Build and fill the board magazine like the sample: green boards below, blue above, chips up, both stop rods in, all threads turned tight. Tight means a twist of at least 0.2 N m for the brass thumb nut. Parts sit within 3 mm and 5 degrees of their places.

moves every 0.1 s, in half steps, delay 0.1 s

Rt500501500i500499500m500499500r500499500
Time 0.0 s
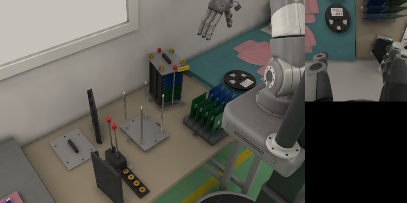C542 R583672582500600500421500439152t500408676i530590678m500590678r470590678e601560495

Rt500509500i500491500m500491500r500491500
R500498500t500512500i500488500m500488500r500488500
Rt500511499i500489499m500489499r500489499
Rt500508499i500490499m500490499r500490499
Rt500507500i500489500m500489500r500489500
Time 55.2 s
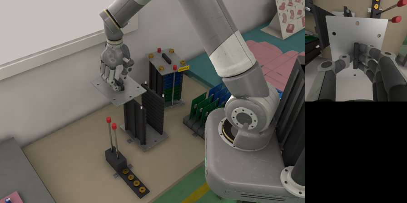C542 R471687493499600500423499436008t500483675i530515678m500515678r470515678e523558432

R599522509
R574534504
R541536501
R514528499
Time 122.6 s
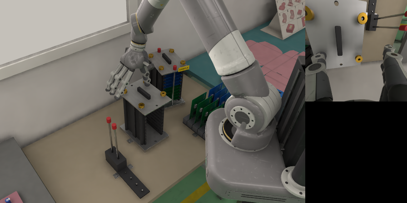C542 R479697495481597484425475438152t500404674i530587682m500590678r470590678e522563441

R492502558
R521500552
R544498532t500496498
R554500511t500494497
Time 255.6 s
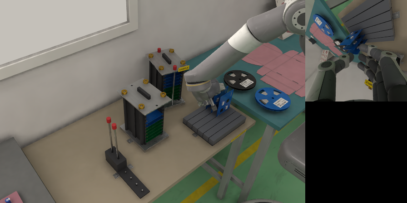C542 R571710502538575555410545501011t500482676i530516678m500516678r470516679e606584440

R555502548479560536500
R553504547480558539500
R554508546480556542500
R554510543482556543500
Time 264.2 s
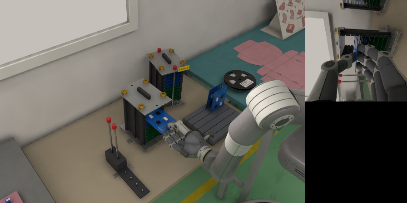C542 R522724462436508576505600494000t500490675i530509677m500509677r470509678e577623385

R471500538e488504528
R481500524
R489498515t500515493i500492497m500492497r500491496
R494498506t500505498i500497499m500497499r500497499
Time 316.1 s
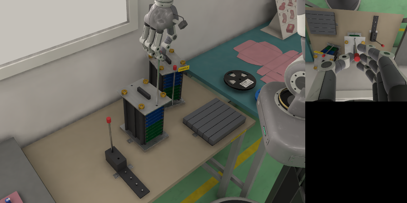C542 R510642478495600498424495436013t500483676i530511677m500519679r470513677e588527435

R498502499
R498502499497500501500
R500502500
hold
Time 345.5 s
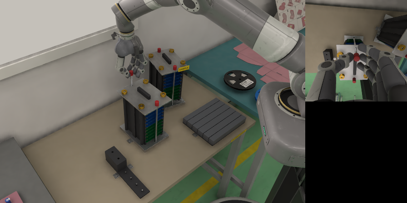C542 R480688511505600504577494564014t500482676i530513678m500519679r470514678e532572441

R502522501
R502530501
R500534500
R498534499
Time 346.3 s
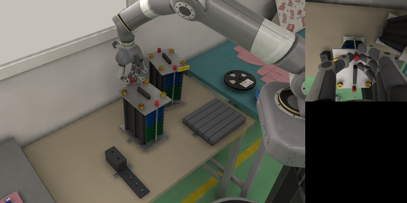C542 R480699511505600504577494564014t500482676i530513678m500519679r470514678e530578443

hold
R498502499502500501500
R498504499
R501506498
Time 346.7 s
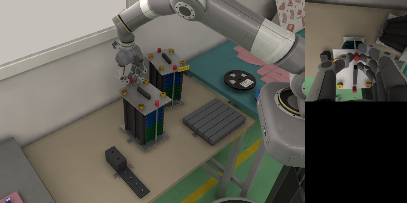C542 R480699511504600505577494564014t500482676i530513678m500519679r470514678e530578442

R501506498
R500508500
R500508500
hold
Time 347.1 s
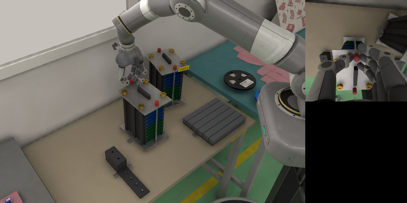C542 R480700511504600505577494564013t500482676i530513678m500519679r470514678e530579442

hold
R500504500
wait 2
R500500500
hold
R502496501
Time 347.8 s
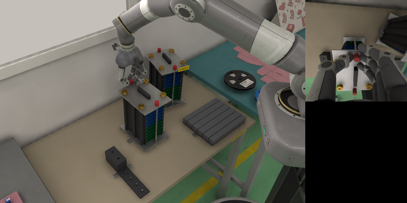C542 R480701511504600505577494564013t500482676i530513678m500519679r470514678e529579442

R502494501
R500492500
hold
hold
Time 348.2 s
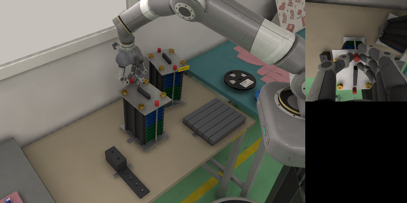C542 R480700511504600505577494564013t500481676i530513678m500519679r470514678e530578442

hold
R502500501
R502502501
R502506501
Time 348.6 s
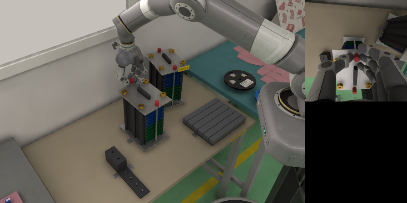C542 R480700511504600505577494564014t500481676i530513678m500519679r470514678e530578442

R500506500
R500506500
R501506498
hold
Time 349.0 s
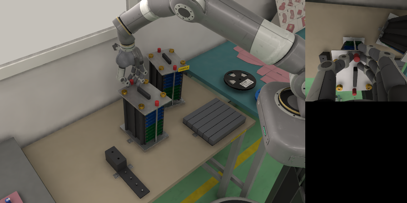C542 R480701511504600505577494564013t500482676i530513678m500519679r470514678e529579443

hold
R500502500t500501500m500497499
Rt500499500m500499500
Rt500498500i500502500m500501500r500502500
Rt500497500i500503500m500503500r500503500
Rt500496500i500505500m500504500r500505500
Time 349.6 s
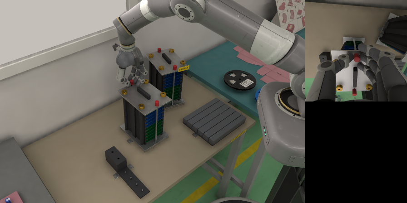C542 R480701511504600505577494564015t500481676i530514678m500520679r470515678e529579443

Rt500492500i500509500m500506499r500507500
Rt500492500m500503499
Rt500492500m500501499r500504500
Rt500494500
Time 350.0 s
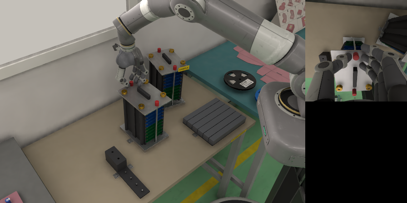C542 R480702511504600505577494564026t500475676i530522678m500525679r470522678e529579443

hold
hold
hold
R500486500t500494501i500504500m500504500r500505501
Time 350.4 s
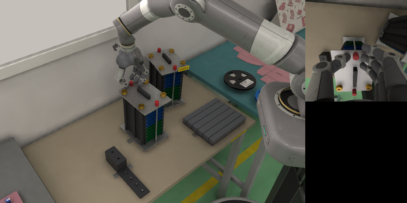C542 R480702511504600505577494564028t500472675i530523678m500524678r470523678e529579443

R500472500498498499500
R500468500500490500500t500498500m500503500r500504500
R500474500500476500500t500501500i500502500
R498480496500450500500t500502500
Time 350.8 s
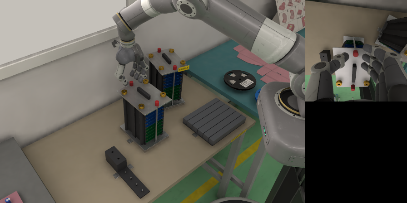C542 R480696511504600505573494568036t500468676i530527678m500528678r470527678e531576442

R498486496500424500500t500502500
R497488494498406499500
R498488492498396499500
R496488491500392500500
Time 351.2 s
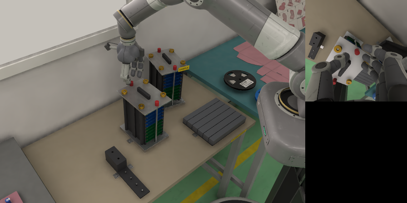C542 R480693510501600506520494598034t500470676i530528678m500528678r470528678e535571445

R495490488500392500500
R495492485498392499500
R492492486498392499500
R494496487498392499500
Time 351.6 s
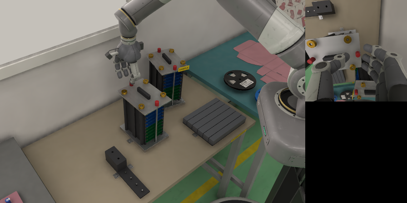C542 R478691507497600504441494580034t500470676i530528678m500528678r470528678e542565452

R494498487498392499500
R493498484498392499500
R493500484498392499500
R493504484500392500500
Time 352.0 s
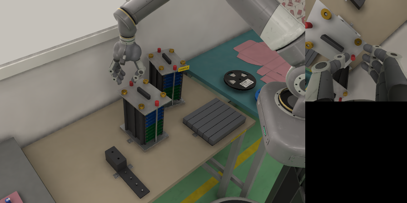C542 R477690504496600500401496509034t500470676i530528678m500528678r470528678e547564459

R492506486500392500500
R494506487500392500500
R494508487500394500500
R495510485501392498500
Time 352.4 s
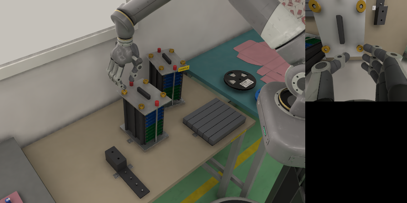C542 R475692501497600497426496433034t500470676i530528678m500528678r470528678e550567466

R494510487501392498500
R495512488500392500500
R496512491500392500500
R498514492500396500500
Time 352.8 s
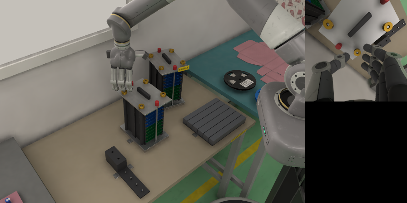C542 R474694498500600497500497400034t500470676i530528678m500528678r470528678e551571471

R497514494500402500500
R498516496500422500500
R499516497499448502500
R500520500499474502500
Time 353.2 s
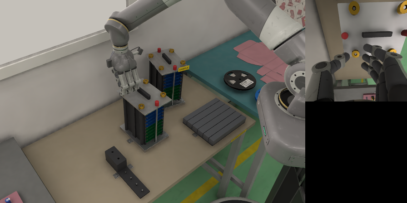C542 R473698497503600497562496421034t500470676i530528678m500528678r470528678e552575474

R500524500e498518511
R500516500
R500504500
hold
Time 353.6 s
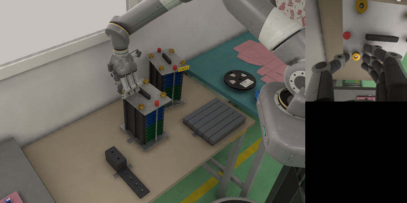C542 R473701497502600497567496426034t500470676i530528678m500528678r470528678e552578476

hold
R499500497t500504500i500496500m500495500r500496500
R499502497t500512500i500488500m500487500r500489500
Rt500512500i500488500r500489500
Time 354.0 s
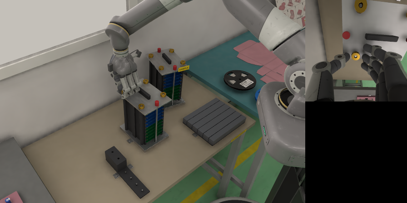C542 R473701496502600497567497426030t500472676i530526678m500525678r470526678e552578476

R500500500502506501500t500502500i500499500m500499500r500499500
R500500500500544500500t500503498i500502499m500499498r500502499
R501502498500584500500t500507496i500501499m500496497r500501499
R502500501500602500500t500510496i500498499m500495498r500498499
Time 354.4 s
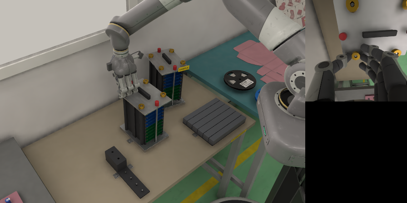C542 R473702496501600497548497412022t500476676i530520678m500521678r470521677e551577475

R503498499500604500500i500498499
R504498498500604500500t500510497i500497499m500493498r500497499
R502498497500604500500
R502498497500606500500
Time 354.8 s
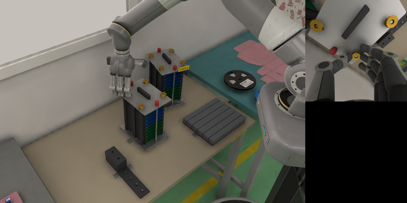C542 R473702497499600497471497404021t500477675i530518677m500522678r470518676e549574471

R500498496500606500500m500492498r500498500
R500498496500606500500i500499500
R500498496500608500500
R500498496499608502500i500499500m500491497
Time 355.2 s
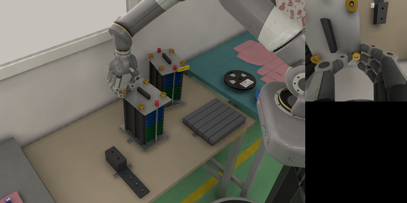C542 R473702497497600499411497455021t500478675i530517676m500522678r470516676e546571465

R500498496499608502500i500499500
R498498496500610500500
R498498496500610500500m500490497
R498498496500610500500
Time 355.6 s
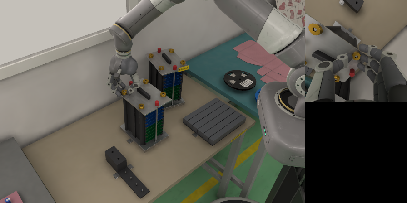C542 R474702497497600501407497536020t500478675i530516676m500522678r470516676e541570456

R498498496500610500500
R497498498500610500500
R497498498500608500500
R498498499502608501500
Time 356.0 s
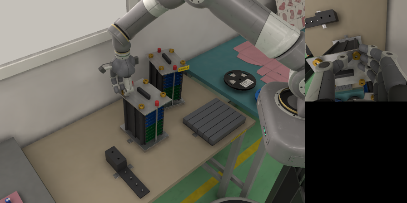C542 R474702496499600503465497594021t500478675i530516676m500522678r470516676e536571447

R498498499502610501500
R497498501500610500500
R499500502500608500500
R500500500500608500500
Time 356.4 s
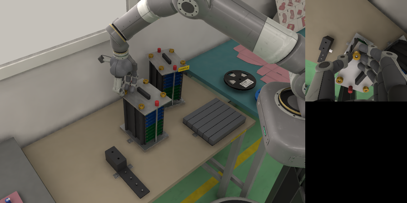C542 R473701496502600503546497589020t500479675i530516676m500522679r470516676e530575439

R502500501500610500500i500499500m500490497r500499500
R502502501500610500500
R502502501500608500500m500490497
R502502501501608498500
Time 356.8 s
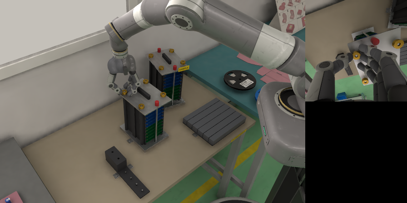C542 R473701496503600500597497525018t500480675i530515676m500521678r470515676e526580432

R501504505501610498500
R503504506501610498500t500505499i500501501m500493498r500501501
R502506504500610500500t500501500i500503501m500495498r500503501e488526481
R503506502500608500500
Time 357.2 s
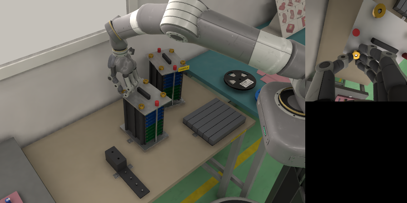C542 R473701496502600498583497444016t500480675i530515677m500520678r470516677e522586426

R507506504501608498500m500496499
R508508502501580498500t500501500i500499500m500499500r500499500
R504506500500536500500t500501500m500501501
Rt500499500i500501500m500502500r500501500
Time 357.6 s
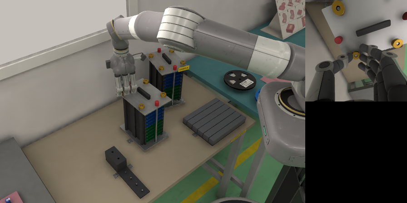C542 R473701496501600498531498405017t500479675i530517677m500519678r470517677e520591421

R503508499498500499500t500498500i500503500m500503500r500503500
Rt500496500i500504500m500504500r500504500
Rt500493500i500508500m500507500r500508500
Rt500492500i500508500
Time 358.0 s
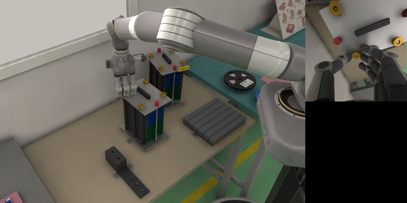C542 R473701496501600497529497404024t500476675i530520677m500523678r470520677e520592421

Rt500492501i500506501r500506501
Rt500497501m500501500
hold
Rt500501500i500501500r500501500
hold
Rt500501500
hold
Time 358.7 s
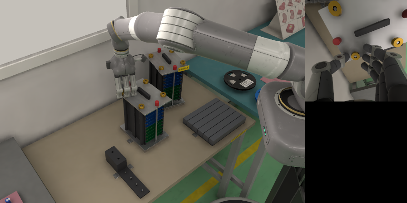C542 R473702496501600497529497404034t500470676i530527678m500528678r470527678e520592422

hold
R500490500
R500476500
R500468500500492500500
R501470498500480500500
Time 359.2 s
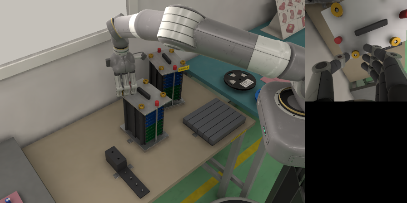C542 R473698496501600497530497405034t500470676i530527678m500528678r470527678e520590421

R504476498500454500500
R504480498500424500500
R507482495501404498500
R510482492501394498500
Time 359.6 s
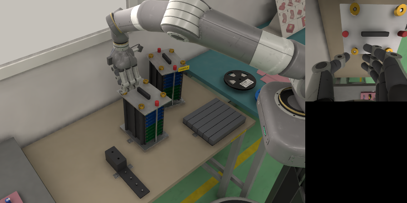C542 R474693496502600498568497427034t500470676i530527678m500528678r470527678e523584422

R509484489500390500500
R510486487498390499500
R512486488498390499500
R513488486500390500500
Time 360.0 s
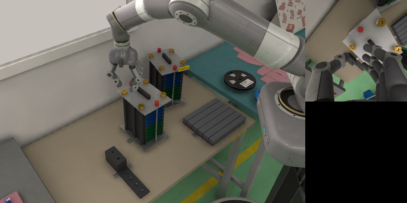C542 R476690493503600500600497503034t500470676i530527678m500528678r470527678e528574426

R514490485500390500500
R515490483500388500500
R515492486500390500500
R515494483500390500500
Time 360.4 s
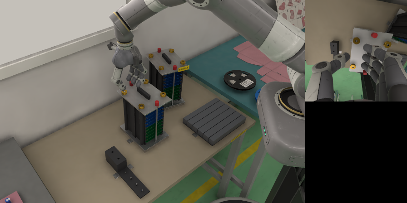C542 R479687490502600503563497578034t500470676i530527678m500528678r470527678e534564429

R515496483500390500500
R515498483498390499500
R516500484498390499500
R516500484500390500500
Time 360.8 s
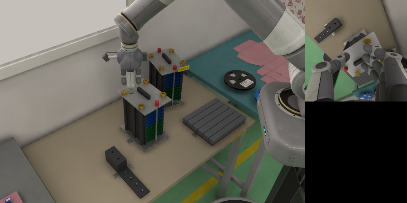C542 R482687486499600503483497599034t500470676i530527678m500528678r470527678e542556435

R515502483500390500500
R515502483500390500500
R514504485500390500500
R514506485500390500500
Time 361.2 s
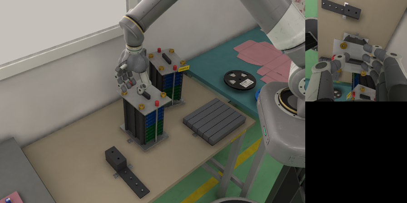C542 R486687482497600502415496552034t500470676i530527678m500528678r470527678e549552442

R514508485498390499500
R514508485498390499500
R513510486500390500500
R513512486500388500500
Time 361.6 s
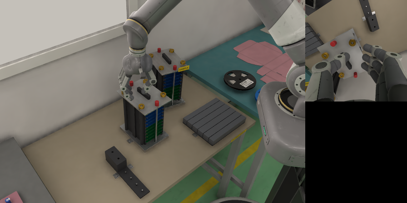C542 R488689479497600499405497470034t500470676i530527678m500528678r470527678e555551450

R513514486500388500500
R511516485500390500500
R510516487500390500500
R509516489500390500500
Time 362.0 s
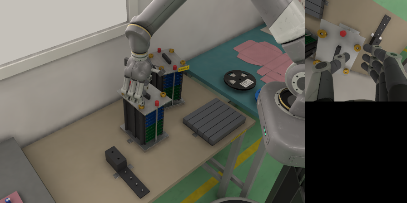C542 R491692476499600497461497408034t500470676i530527678m500528678r470527678e559552458

R508516491500392500500
R505518491500394500500
R504518493500410500500
R502518497500434500500
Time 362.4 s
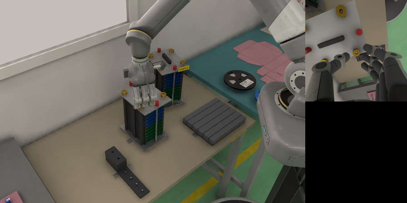C542 R493696474501600497540497409034t500470676i530527678m500528678r470527678e561556466

R501520498500460500500
R501524498500484500500
R500518500
R500508500
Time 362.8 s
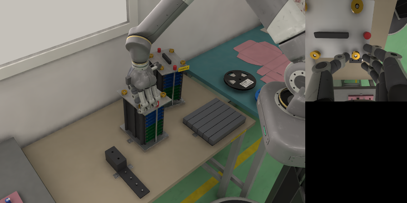C542 R493701474502600497562497422034t500470676i530527678m500528678r470527678e560560469

hold
hold
R500500500t500505500i500495500m500495500r500495500
R498502499t500512500i500488500m500488500r500488500
Rt500512500i500488500
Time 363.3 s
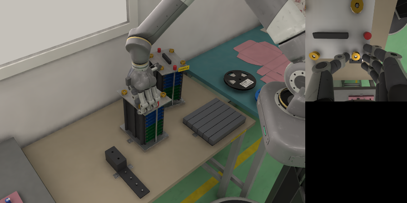C542 R493701474502600498562497422032t500471676i530526678m500527678r470526678e559560469

R500500500500508500500t500502500i500499500m500499500r500499500
R501500498500546500500t500504497i500502499m500499498r500502499
R501502498500588500500t500508496i500501499m500496498r500501499
R501500498498606499500t500509496i500498499m500495498r500498499
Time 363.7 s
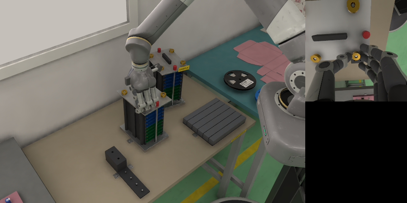C542 R492701474501600497549497413023t500476676i530519678m500522678r470519678e559560468

R503498499498610499500t500510497i500496499m500494499r500496499
R504500498500610500500
R502500497500608500500m500494498
R500500496500608500500i500498500m500492498r500498500
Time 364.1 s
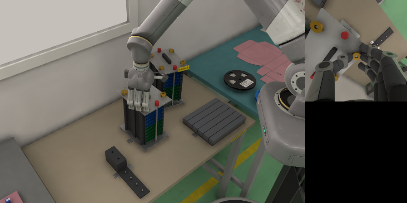C542 R493702474499600497469497405019t500479675i530517677m500522678r470517677e556557462

R500500496500610500500
R500500496500610500500
R498500496498608499500
R498500496498608499500t500509498r500499500
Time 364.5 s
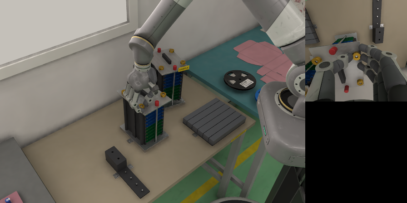C542 R493702474497600499409497460019t500479675i530515677m500522678r470515677e552554453

R498500496500610500500
R498500496501610498500i500499500m500491498
R497500498501608498500m500491497
R496500500502608501500t500509497i500498500m500489497r500499500
